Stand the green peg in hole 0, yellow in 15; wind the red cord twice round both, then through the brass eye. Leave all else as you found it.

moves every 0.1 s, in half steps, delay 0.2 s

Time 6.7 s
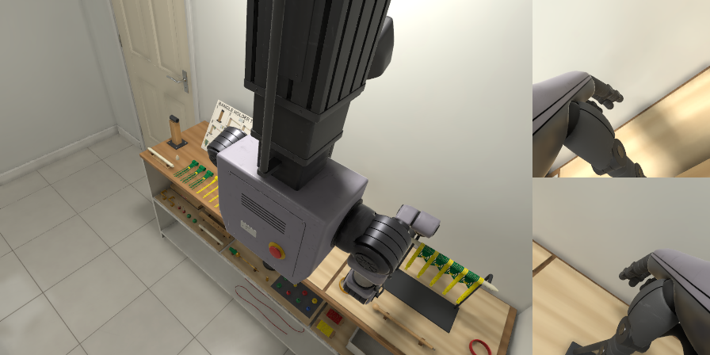C543 R669756441500600500565500576096t515488623i526605624m505606625r484606622l460602603e594723371 L588765521500600500435500424096t515512623i526395624m505394625r484394622l460398603e526718437

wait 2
Rr501490501l500498501
Rr504458494l505476507
Rr505436467l511447495
Rr504447447l512439468
Rr501475456l508459453
Rr500495477l502487464
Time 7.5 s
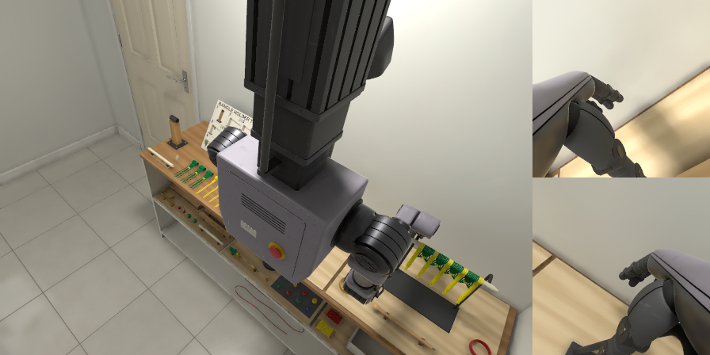C543 R669756441500600500565500576096t515488623i526605624m505606625r488552605l469563607e594723371 L588765521500600500435500424096t515512623i526395624m505394625r484394622l460398603e526718437

Rr500499493l499501484
Rr500500494l500501494
Rt500503501i500497501m500496500r500501496l500500496
Rt500507501i499493501m500493500 L499500498
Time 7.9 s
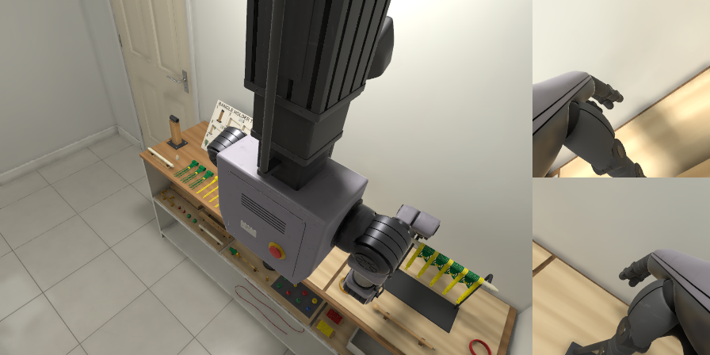C543 R669756441500600500565500576096t515488623i526605624m505606625r489539569l473538563e594723371 L588765521500600500435500424096t515512623i526395624m505394625r484394622l460398603e526718437

Rt500510501i499490501m500490500l500500499
Rt500511501i499489500m500489500
Rt500511500i499490500m500489500
Rt500511500i499490500m500489500
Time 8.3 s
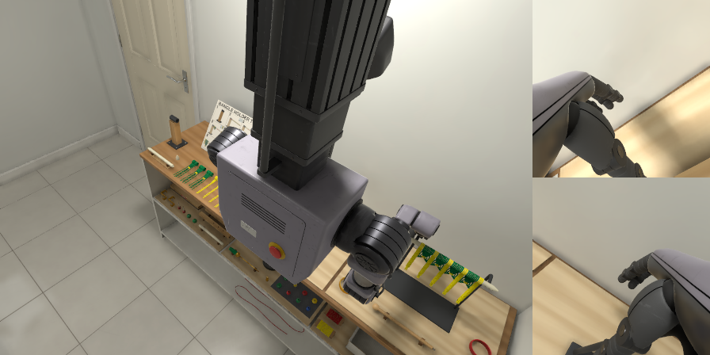C543 R669756441500600500565500576086t515496624i525596626m505598625r489540566l473537560e594723371 L588765521500600500435500424096t515512623i526395624m505394625r484394622l460398603e526718437

Rt500511500i499490500m500489500
Rt500511500i499490500m500489500
Rt500506500i499494500m500493500
Rt500509499m500496499r500500499l500500499
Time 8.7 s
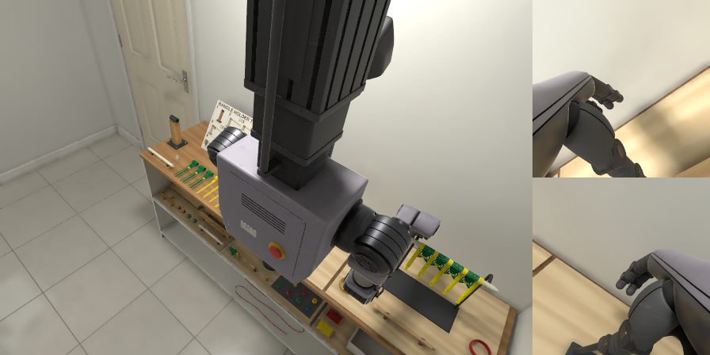C543 R669756441500600500565500576060t515509625i524584626m505584625r489540566l473537560e594723371 L588765521500600500435500424096t515512623i526395624m505394625r484394622l460398603e526718437

Rt500499500i500499500m500499500r500501500l500501500
Rt500501500i500496500m500497500r500501500
Rt500501500i500498499m500499500r500500501
Rt501514498i500493499m500494499r500500498l500500499
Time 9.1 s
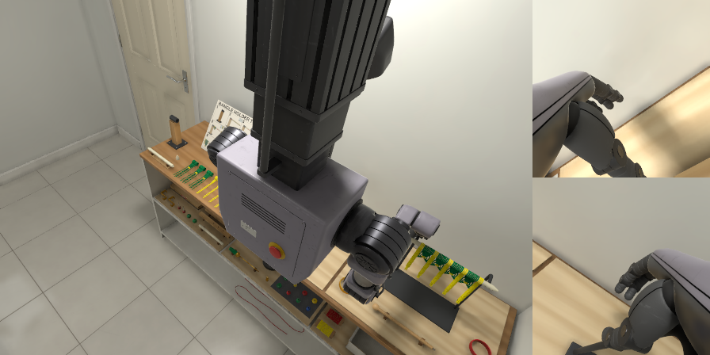C543 R669756441500600500565500576048t515515624i523579626m505579625r489540566l473538559e594723371 L588765521500600500435500424096t515512623i526395624m505394625r484394622l460398603e526718437

Rt500501500i500499500m500499500r500499500l500499500 L497500502
Rt500503500i500498500m500498500 L485500506502498499500
Rt499495501i500502501m500501501r500500501 L468500507503496498500
Ri500501500 L440506503505494496500
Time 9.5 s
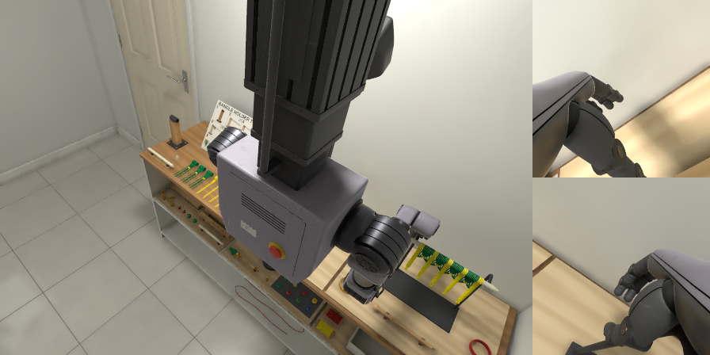C543 R669756441500600500565500576038t516521624i523575625m505575625r489540565l473538559e594723371 L588765521500600500435500424096t515512623i526395624m505394625r484394622l460398603e525719437

L416512495505492496500
L394522482506492498500
L388528467506494501500
L386534448
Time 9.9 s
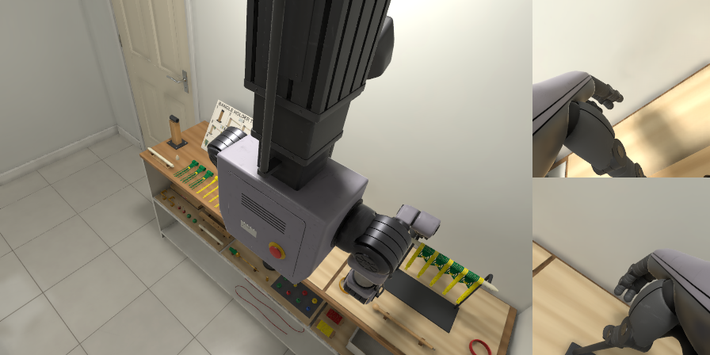C543 R669756441500600500565500576042t515518624i523576625m505576625r489540566l473537560e594723371 L574766521502600504439504421096t515512623i526395624m505394625r484394622l460398603e512724431

L386534435502498503500
L395534426499500506500
L397532420499500508500
L403528418499502508500
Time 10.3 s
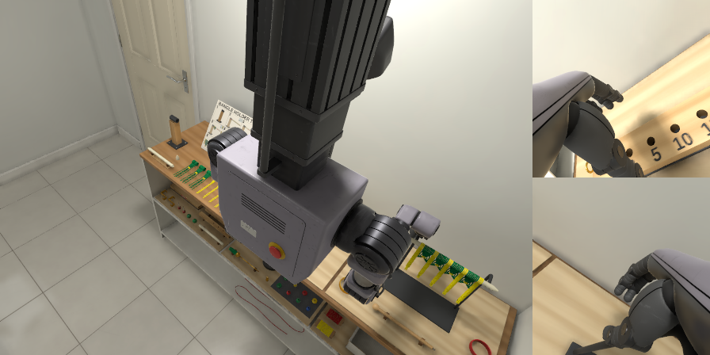C543 R669756441500600500565500576042t515518624i523576625m505576625r489540566l473537560e594723371 L551773510501600507441506419096t515512623i526395624m505394625r484394622l460398603e492727417

L402526413496502508500
L404522409494504509500
L406520408493504510500
L409518406490504510500
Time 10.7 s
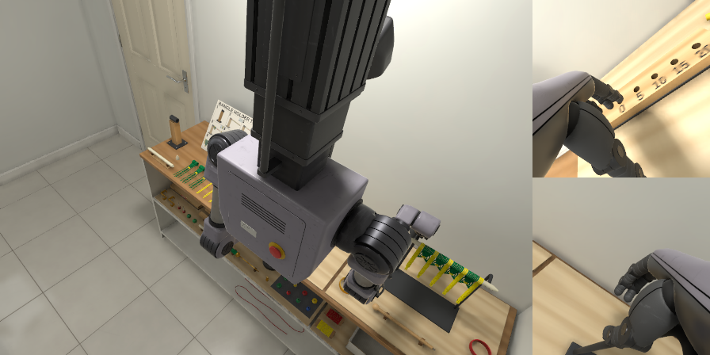C543 R669756441500600500565500576042t515518624i523576625m505576625r489540566l473537560e594723371 L530778493495600505440501420096t515512623i526395624m505394625r484394622l460398603e474723400

L411518404488504511500
L412520406488506511500
L412522403487506512500
L414526402484504512500
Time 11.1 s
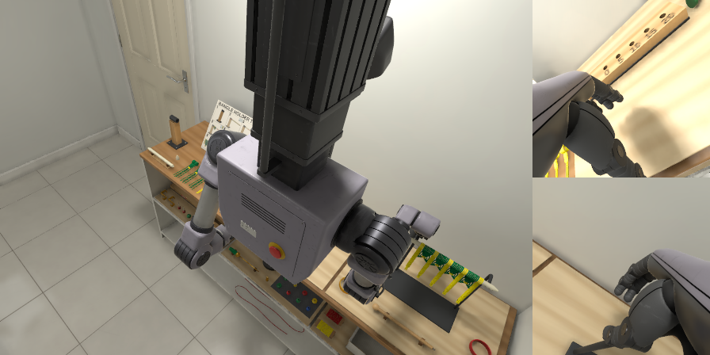C543 R669756441500600500565500576042t515518624i523576625m505576625r489540566l473537560e594723371 L511782473488599499438492422096t515512623i526395624m505394625r484394622l460398603e459713386

L418530404481504512500
L416540405480504513500
L422544413480504513500
L430548420481502512500
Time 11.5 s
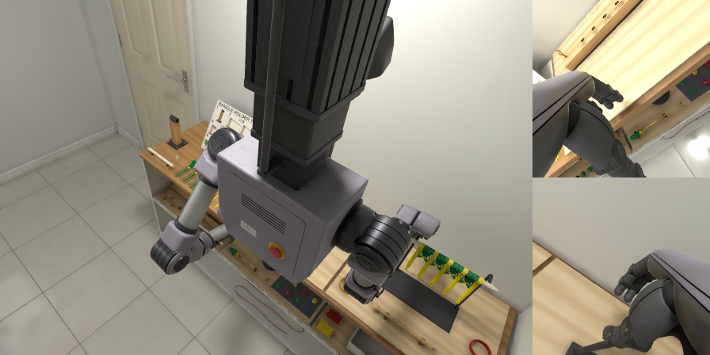C543 R669756441500600500565500576042t515518624i523576625m505576625r489540566l473537560e594723371 L493787452480597488436478426096t515512623i526395624m505394625r484394622l460398603e448702377

L442544433483502510500
L459534456488500507500
L476522475491500504500
L489510488
